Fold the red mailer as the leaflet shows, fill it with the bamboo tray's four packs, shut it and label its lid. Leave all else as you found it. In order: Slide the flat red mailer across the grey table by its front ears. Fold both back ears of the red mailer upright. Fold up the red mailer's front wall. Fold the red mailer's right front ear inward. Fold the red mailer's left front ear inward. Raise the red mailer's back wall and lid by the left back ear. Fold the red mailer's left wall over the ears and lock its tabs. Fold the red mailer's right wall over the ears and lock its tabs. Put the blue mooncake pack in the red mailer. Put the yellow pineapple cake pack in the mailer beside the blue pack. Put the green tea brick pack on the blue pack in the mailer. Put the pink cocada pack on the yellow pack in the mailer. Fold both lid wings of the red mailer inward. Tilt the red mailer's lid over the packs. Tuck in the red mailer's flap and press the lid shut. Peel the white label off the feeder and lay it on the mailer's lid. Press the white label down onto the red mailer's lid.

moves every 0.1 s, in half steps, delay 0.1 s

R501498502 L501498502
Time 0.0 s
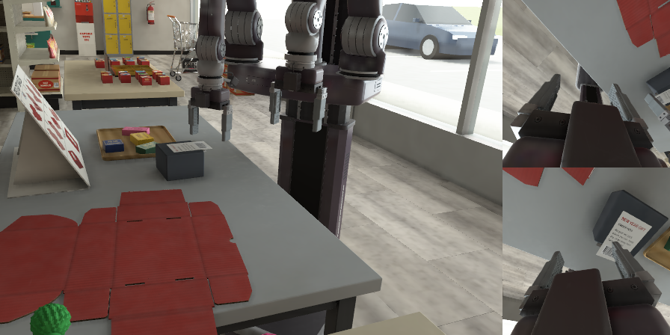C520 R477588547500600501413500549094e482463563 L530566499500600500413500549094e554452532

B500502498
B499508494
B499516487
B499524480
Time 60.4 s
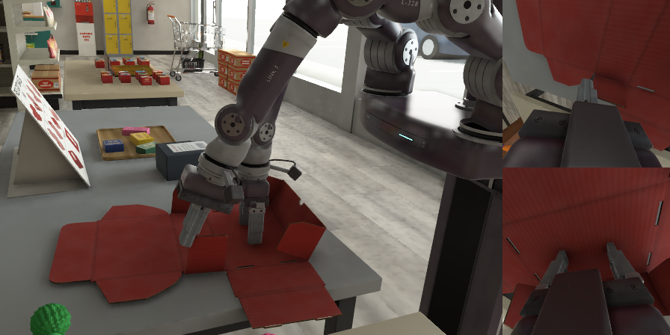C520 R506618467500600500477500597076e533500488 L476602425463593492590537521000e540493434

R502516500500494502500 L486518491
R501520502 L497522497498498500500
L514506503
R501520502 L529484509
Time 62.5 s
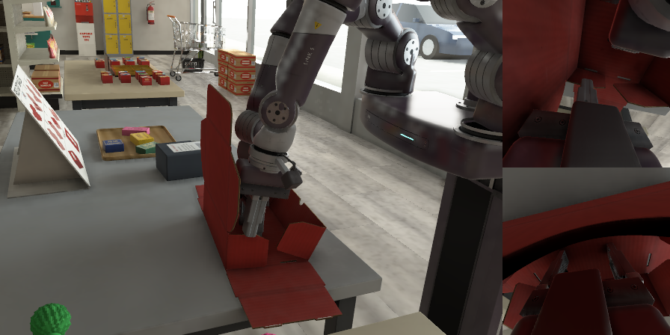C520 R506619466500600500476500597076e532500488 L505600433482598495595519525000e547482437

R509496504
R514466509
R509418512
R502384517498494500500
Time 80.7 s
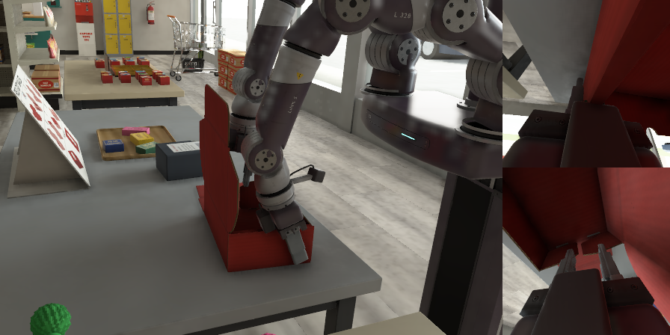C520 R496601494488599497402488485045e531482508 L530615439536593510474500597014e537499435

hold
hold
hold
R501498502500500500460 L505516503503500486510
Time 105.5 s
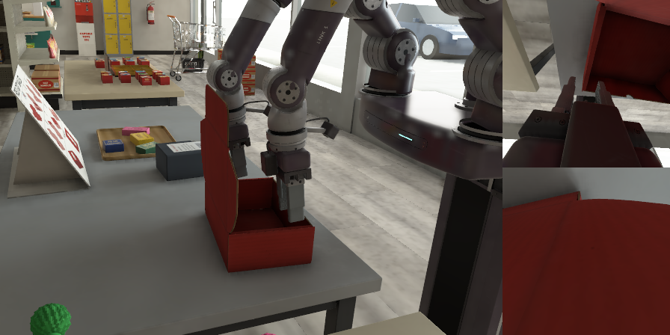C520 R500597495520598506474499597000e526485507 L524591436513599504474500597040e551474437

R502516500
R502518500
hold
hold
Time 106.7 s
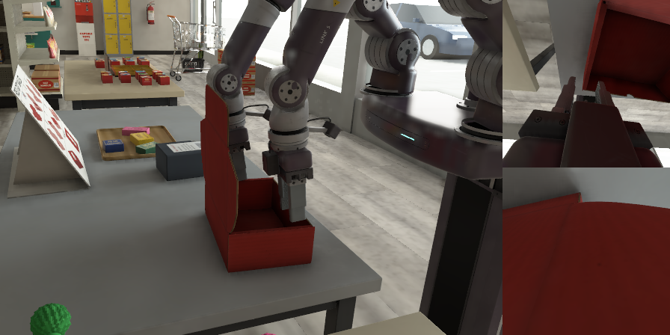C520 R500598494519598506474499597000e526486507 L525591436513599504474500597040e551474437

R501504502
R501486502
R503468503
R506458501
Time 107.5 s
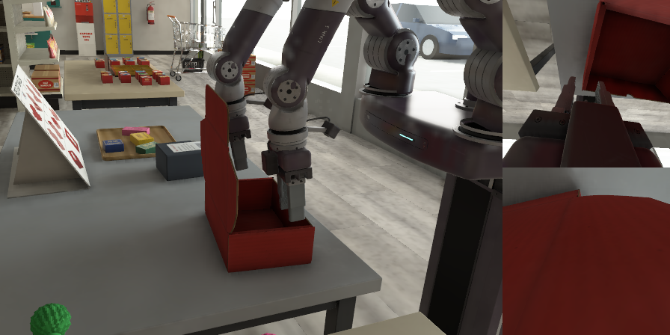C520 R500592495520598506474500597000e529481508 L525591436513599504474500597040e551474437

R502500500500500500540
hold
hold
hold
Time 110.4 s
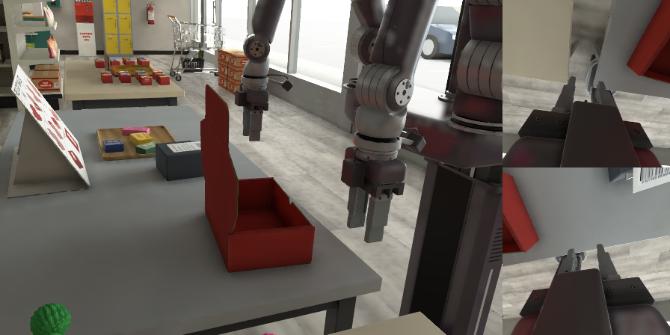C520 R502586540500600500462500593040e527464544 L553586415500600500462500592040e575465433

B502434573
B503431576
B503431577
B503431576
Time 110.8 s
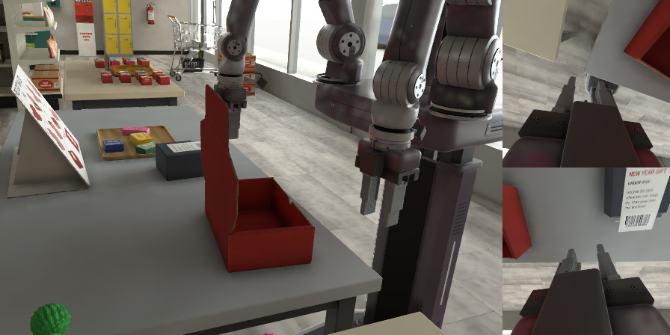C520 R486586541500600500443500582040e509464551 L563586430500600500443500582040e579465453

B503433574
B503437570
B502444563
B501451555
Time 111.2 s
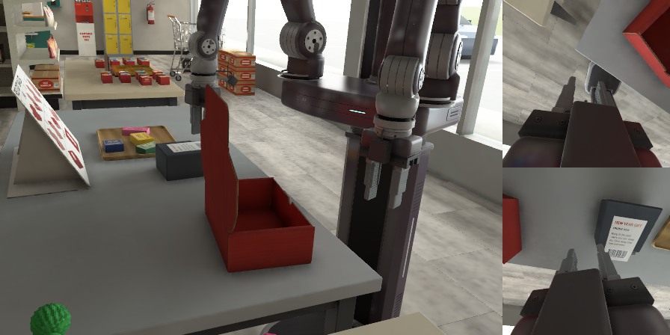C520 R469586540500600500427500568040e491464553 L567586447501600500427500568040e580465473

B500459546
B500468536
B500478524
B500488512
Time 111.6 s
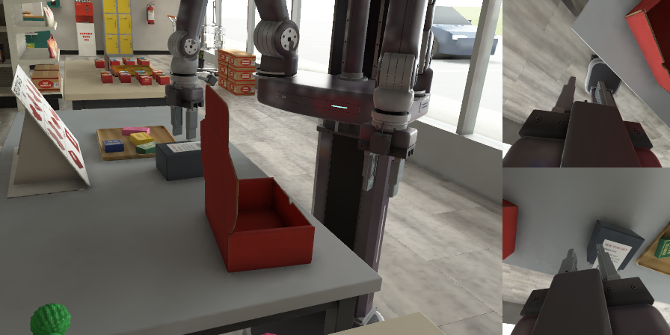C520 R460586537500600500419500559040e481464553 L569586457501600500419501558040e578465483

hold
hold
hold
hold
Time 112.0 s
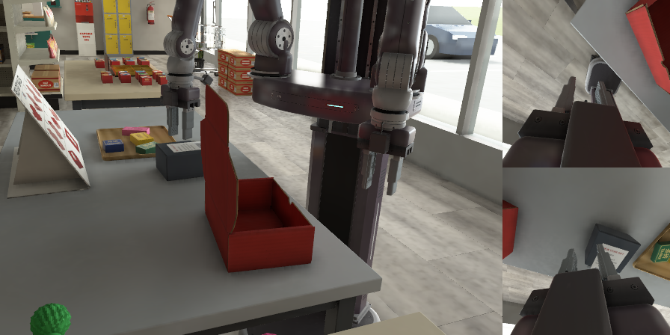C520 R459586536500600500418500558040e480464553 L569586458500600500418500557040e578465483

hold
R482502520500504500531
R463506538500508500500
R441510562500514500500
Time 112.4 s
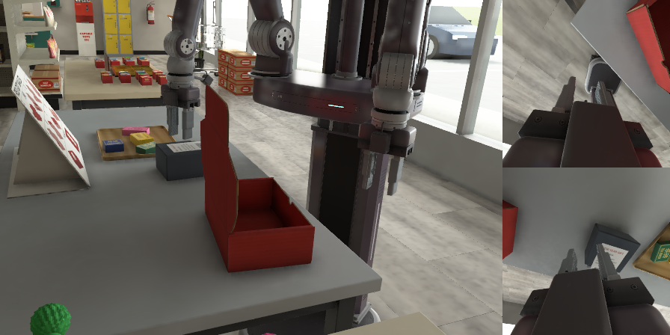C520 R457586539500600500420500559057e477465556 L569586458501600500418500558040e578465483

R425512580500518500500
R416512589501520502500
R414512590501520502500
R415512587501520502500
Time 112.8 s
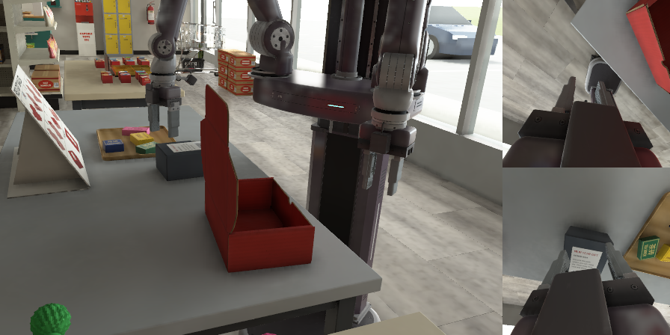C520 R441589554500600499428501569071e467469566 L569586458500600500418500558040e578465483

R415512587501522502500
R416512589503522500500
R414512590503520500500
R416512589501520502500
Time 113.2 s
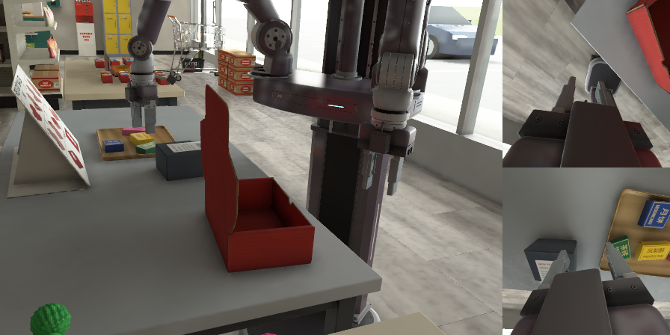C520 R423592572501600499439501579071e457476578 L569586458500600500418500558040e578465483

R416512589502520503500
R416512589502520503500
R418512585501520502500
R432510570501518502500
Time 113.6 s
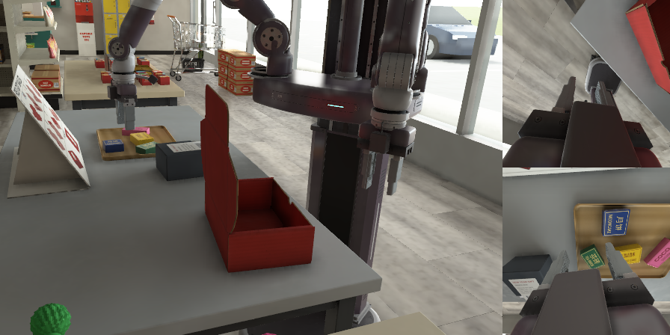C520 R405596590501600499451501587071e449486589 L569586458501600500418500558040e578465483

R453506551501512502500
R476500529501506502500
hold
hold
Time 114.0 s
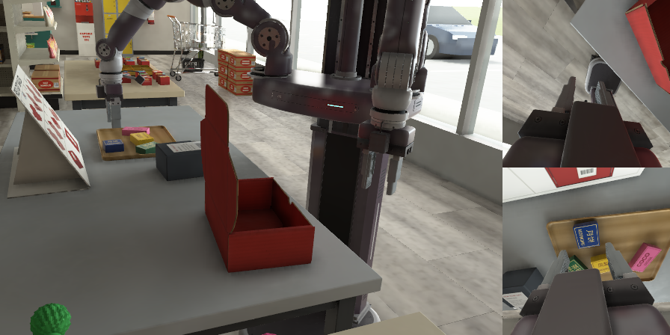C520 R396597599501600499458501591071e446491593 L569586458501600500418500558040e578465483

R503498500501500502500
hold
R500504500
R500532500
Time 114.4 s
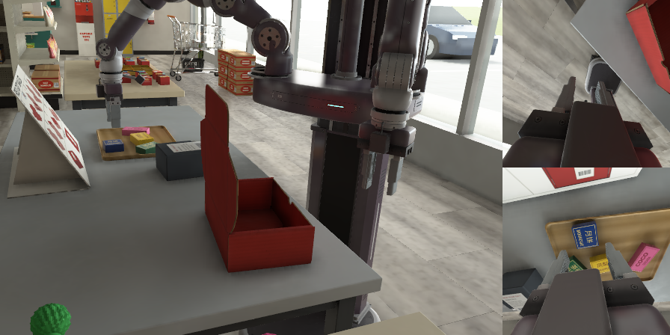C520 R396597599500600500458501591071e446491593 L569586458501600500418500557040e578465483

R500562500501500502500
R500570500
R500558500501500502500
R502546499
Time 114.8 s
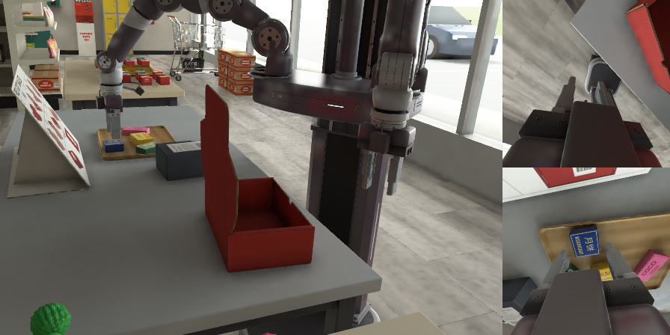C520 R396610599500600500458500591071e443502593 L569586458501600500418500558040e578465483

R503536500
R503520500
hold
hold
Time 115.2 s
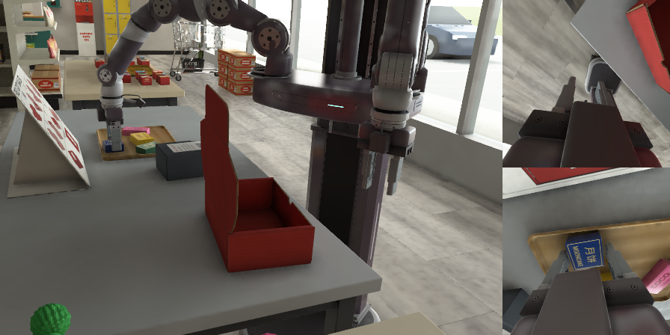C520 R396616599500600500458500591071e442506593 L569586458501600500418500557040e578465483

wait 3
R502496499
R503496498
hold
hold
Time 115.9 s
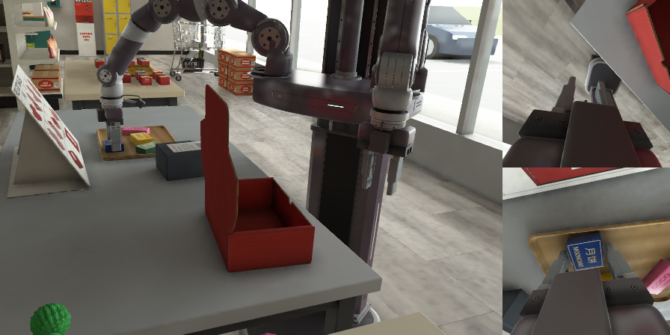C520 R396616598500600500458500591071e442506593 L569586458501600500418500558040e578465483

hold
R503496500500500500497
hold
R503496500500500500497
hold
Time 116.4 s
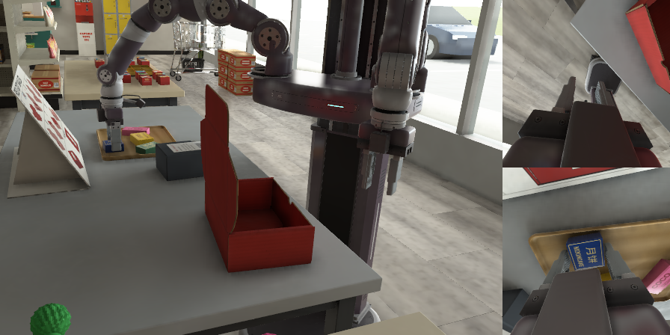C520 R396616598500600500458500591065e442505592 L569586458501600500418500558040e578465483

R501498502500500500497
hold
R503498500500500500497
hold
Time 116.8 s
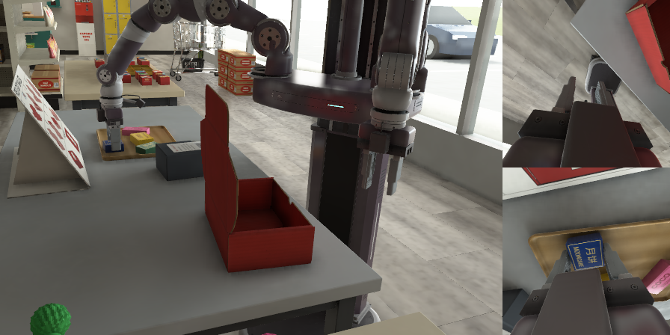C520 R396616598500600500458500591059e441506593 L569586458501600500418500558040e578465483

R503496500501500502497
hold
R503498500500500500497
hold
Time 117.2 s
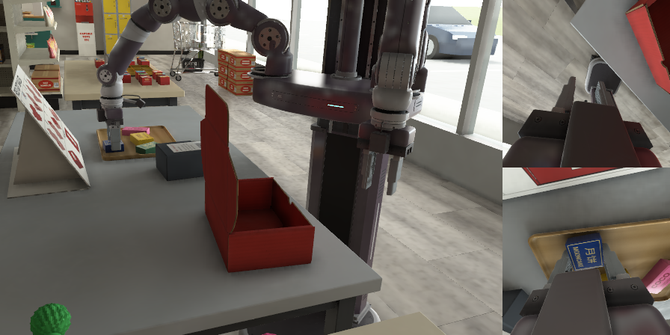C520 R396616598500600501458499591058e442506592 L569586458501600500418500558040e578465483

R503482500
R503458500500500500497
R508424497
R515394490
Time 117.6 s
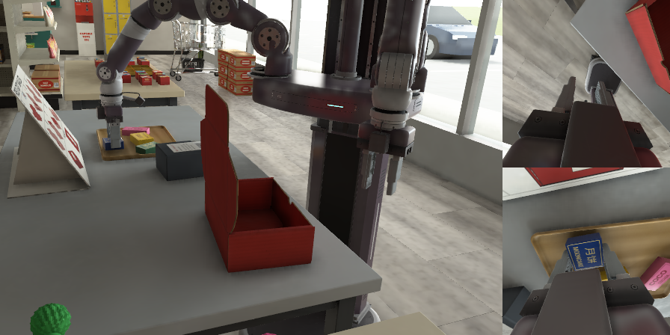C520 R396611598500600501458499591057e443499592 L569586458501600500418501558040e578465483

R535396473
R565426446504502499500
R587460426506504498500
R597480416506504498500
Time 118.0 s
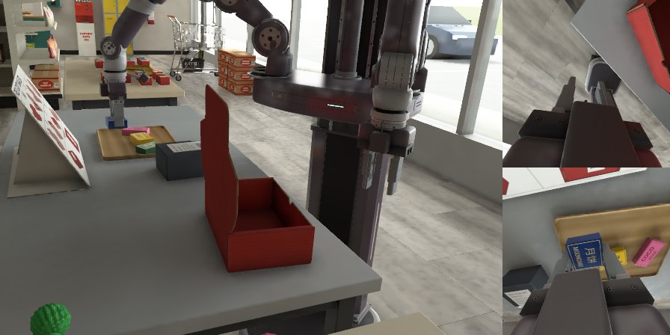C520 R405593590500600503459497591057e452481585 L569586458501600500418501557040e578465483

R602492415
R605496416505502497500
R604496419505502497500
R604494419505502497500
